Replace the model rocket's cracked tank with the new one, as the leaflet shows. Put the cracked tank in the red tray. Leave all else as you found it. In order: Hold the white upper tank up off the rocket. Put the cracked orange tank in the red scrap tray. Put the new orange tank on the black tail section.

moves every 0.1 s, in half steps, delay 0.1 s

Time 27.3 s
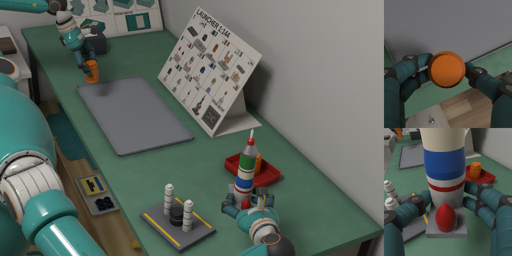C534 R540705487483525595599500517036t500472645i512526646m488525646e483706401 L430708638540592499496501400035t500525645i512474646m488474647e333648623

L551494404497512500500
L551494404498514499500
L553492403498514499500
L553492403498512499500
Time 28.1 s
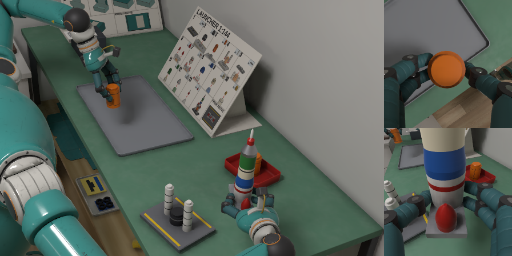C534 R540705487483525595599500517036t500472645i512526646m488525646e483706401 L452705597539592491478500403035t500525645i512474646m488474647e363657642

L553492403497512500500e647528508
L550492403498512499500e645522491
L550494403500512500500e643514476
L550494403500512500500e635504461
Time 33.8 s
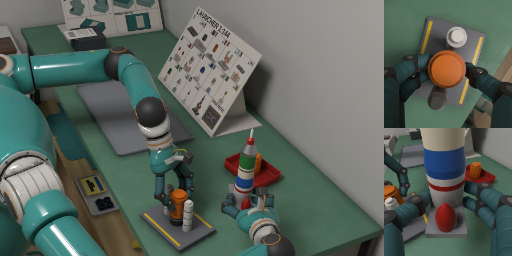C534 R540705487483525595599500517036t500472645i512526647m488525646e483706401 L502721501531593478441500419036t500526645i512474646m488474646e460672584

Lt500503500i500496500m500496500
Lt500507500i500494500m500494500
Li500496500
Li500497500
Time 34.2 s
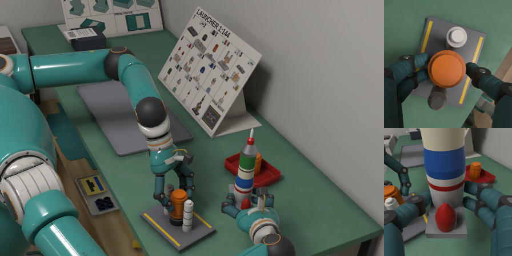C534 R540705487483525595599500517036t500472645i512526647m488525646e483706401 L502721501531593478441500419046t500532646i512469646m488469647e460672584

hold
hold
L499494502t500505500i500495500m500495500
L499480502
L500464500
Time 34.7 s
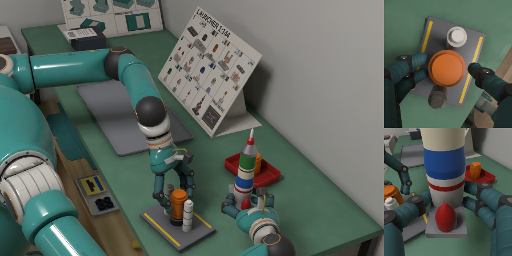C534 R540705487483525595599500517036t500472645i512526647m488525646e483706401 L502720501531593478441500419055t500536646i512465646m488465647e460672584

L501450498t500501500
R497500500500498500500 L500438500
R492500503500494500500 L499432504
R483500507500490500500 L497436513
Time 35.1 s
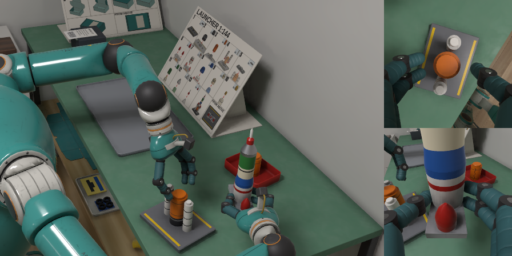C534 R540705487482525595598500518036t500472645i512526647m488525646e484706401 L502708501531592478441500419059t500539646i512462646m488462646e459666584

R475500510500484500500 L494454529498500496500
R467500514500478500500 L493472547495500493500
R459500517500472500500 L489490570494500492500
R453502520500468500500 L488498587494500492500
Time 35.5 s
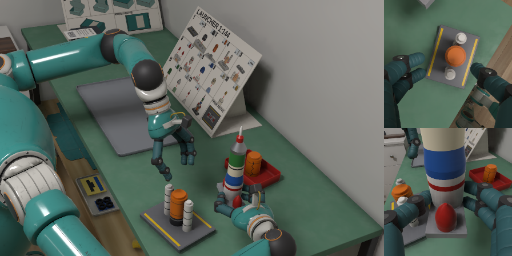C534 R533705489470525592595500531036t500472645i512526647m488525646e485707403 L501700509534591476441500419059t500539646i512462646m488462646e457662590

R450502521500466500500 L486502596492500491500
R449502519500466500500 L486500596492502491500
R449502519500466500500 L487500589492502491500
R450504521500470500500 L488500575494500492500
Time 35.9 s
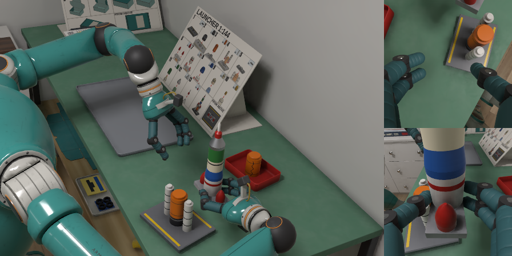C534 R522705493448525582585500553036t500472645i512526647m488525646e489708408 L498699529540587470441500419059t500539646i512462646m488462646e447666610

R452506519500476500500 L491502553497500495500
R450510518500482500500 L495500533498500496500
R450514518500488500500
R457514516500494500500e488506490 L500500503
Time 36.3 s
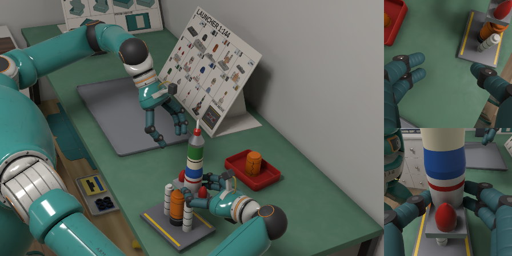C534 R511707497435525572575500567036t500472645i512526647m488525646e491711412 L497699539544584468441500419059t500539646i512462646m488462646e439670622

R467512511
R479508506
hold
R499500502
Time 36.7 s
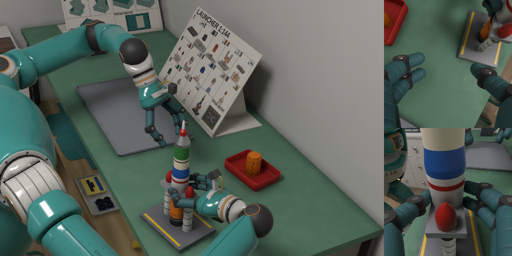C534 R504709499434525571573500568036t500472645i512526647m488525646e489712410 L497699539544584468441500419059t500539646i512462646m488462646e438670622

hold
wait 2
R500502500
R500504500
R500508500
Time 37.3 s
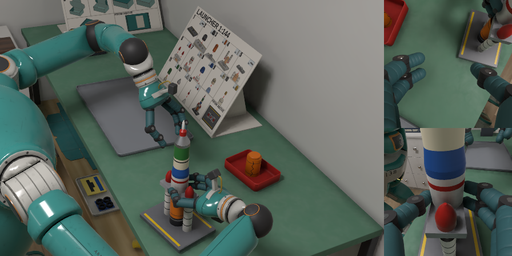C534 R505710500434525571573500568036t500472645i512526647m488525646e489712410 L497699539544584468441500419059t500539646i512462646m488462646e438670622

R501510498
R501510498
R500508500
R499508502
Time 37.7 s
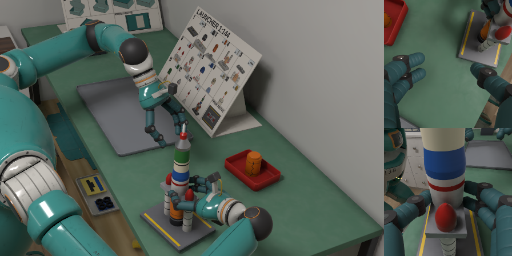C534 R505711499434525571574500568036t500472645i512526647m488525646e489713410 L497699539544584468441500419059t500539646i512462646m488462646e438670622

R500510500
R500510500
R500500500
hold
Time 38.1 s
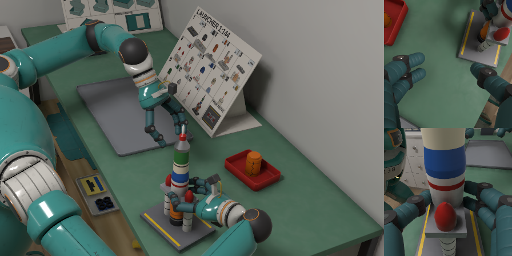C534 R505713500434524571574500568036t500472645i512526647m488525646e488714410 L497699539544584468441500419059t500539646i512462646m488462646e438670622

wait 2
R500500500
hold
Rt500512497i500491498m500491498
Rt500506499i500496499m500496499
Rt500499500i500501500m500501500
Rt500498500i500502500m500502500
Rt500497500i500503500m500503500
Rt500497500i500504500m500504500
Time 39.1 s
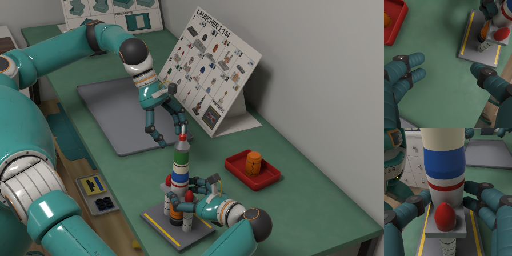C534 R505712499434525571573500568040t500470646i512527647m488527646e488714410 L497699539544584468441500419059t500539646i512462646m488462646e438670622

Rt500494500i500507500m500507500
Rt500496500
hold
hold
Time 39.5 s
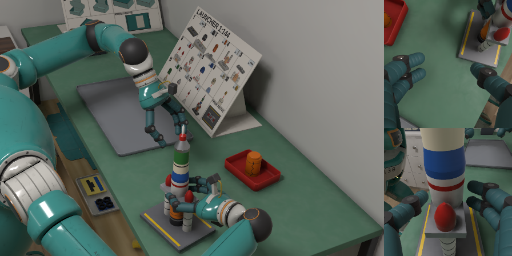C534 R505712500434525571574500568051t500465646i512533647m488533646e488714410 L497699539544584468441500419059t500539646i512462646m488462646e438670622

Rt500499500i500502500m500502500
R509500489t500494500i500506500m500506500
R521500476t500498500i500501500m500502500
R531498464t500491500i500508500m500509500
R539496455i500508500
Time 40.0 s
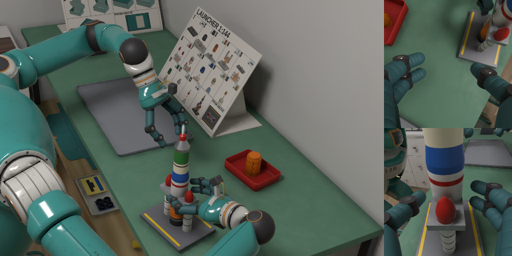C534 R507712497434525571574500568058t500462646i512537647m488537646e488713410 L497699539544584468441500419059t500539646i512462646m488462646e438670622

R548490441i500507500
R557482431m500503500
R563476425
R563478427t500499500
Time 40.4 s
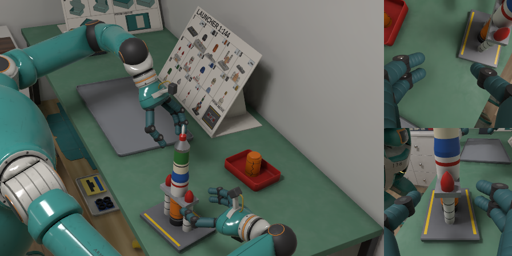C534 R517710485434524571574500568072t500455646i512544647m488544646e490710410 L497699539544584468441500419059t500539646i512462646m488462646e438670622

R551482441
R535488459498498499500e518460507
R518494476e510462498
R506496490
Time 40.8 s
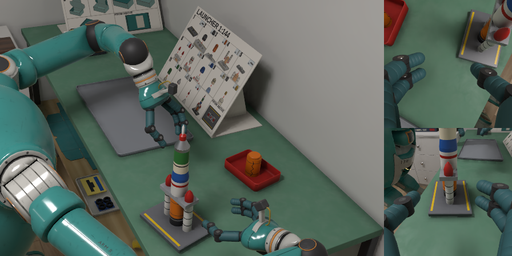C534 R528706472434525571573500568073t500454646i512545647m488544646e495703412 L497699539544584468441500419059t500539646i512462646m488462646e438670622

hold
hold
hold
hold
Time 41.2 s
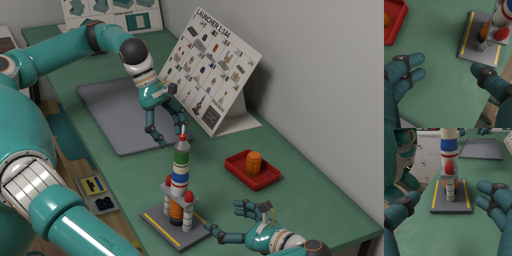C534 R529706471434525571573500568073t500454646i512545647m488544646e496700412 L497699539544584468441500419059t500539646i512462646m488462646e438670622

hold
hold
hold
hold
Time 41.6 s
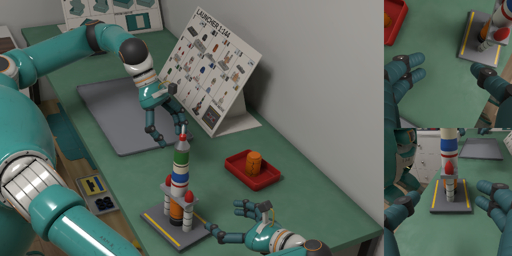C534 R529706471434525571573500568073t500454646i512545647m488544646e496700412 L497699539544584468441500419059t500539646i512462646m488462646e438670622

hold
hold
hold
hold
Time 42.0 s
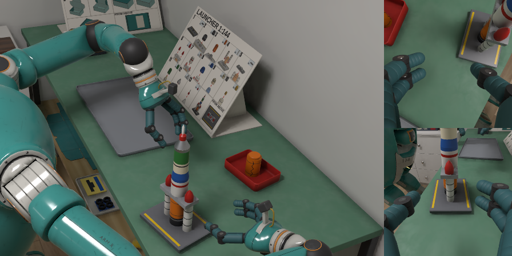C534 R529706471434525571573500568073t500454646i512545647m488544646e496700412 L497699539544584468441500419059t500539646i512462646m488462646e438670622

done
